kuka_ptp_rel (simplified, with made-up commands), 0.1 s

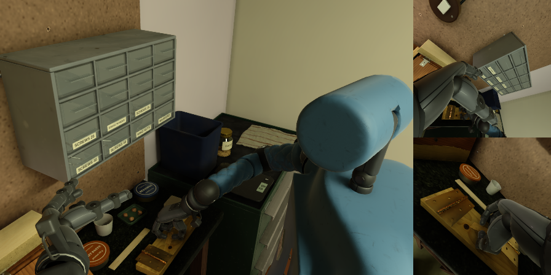R joints 36 52 -59 126 -158 80 -112, 432 -224 21, 1 0 -100, 100 -5 1, 5, tips 17 30 107, 25 58 109, 6 44 75, -13 40 67. L joints 46 32 -14 115 91 -64 86, 463 95 422, -24 -97 4, -93 25 26, 96, tips 17 13 122, 29 -106 124, 6 -107 125, -18 -107 121. Torso joints 519. Camera 208 508 780, 15 -87 -46, -98 -20 6

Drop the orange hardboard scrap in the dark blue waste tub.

R: PTP_REL {A1 -0.03, A2 0.04, A3 0.00, A4 -0.04, A5 -0.01, A6 -0.09, A7 -0.01}
R: GRIP(2.1)
R: SET_thumb({thumb_x 0.9, thumb_y 1.3, thumb_z -1.2})
R: SET_index({index_x -0.4, index_y -1.2, index_z -1.7})
R: SET_middle({middle_x 0.0, middle_y 0.0, middle_z -1.5})
R: SET_ring({ring_x 0.0, ring_y 0.0, ring_z -1.6})
